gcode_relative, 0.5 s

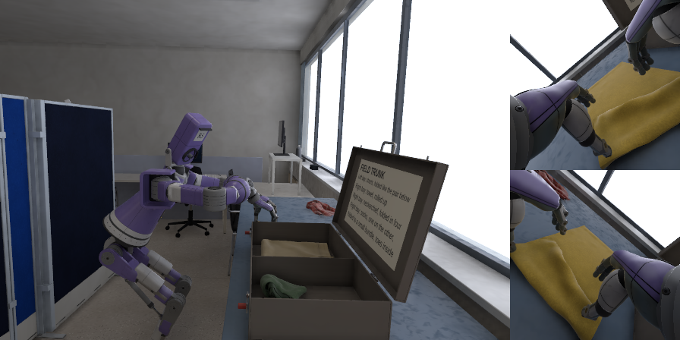R 572 -73 64, 1 2 -100, 99 17 1, 64, tips 15 8 125, 21 86 125, 4 87 125, -13 87 122. L 584 86 64, 25 -2 -97, -96 16 -25, 89, tips 15 5 124, 21 -99 126, 4 -99 125, -13 -99 122. Base. Camera 475 -1727 543, 2 99 -12, 100 -2 3

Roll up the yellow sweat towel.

T1 G91 G1 X-19.6 Y2.7 Z11.3 A7.2 B-2.9 C-3.2 S74.5
T1 M100 (thumb) 0.0 -1.0 0.0
T1 M100 (index) 0.0 1.1 0.0
T1 M100 (middle) 0.0 1.0 0.0
T1 M100 (ring) 0.0 1.1 0.0
T2 G91 G1 X-14.9 Y-16.6 Z10.1 A-7.7 B7.3 C1.8 S90.0
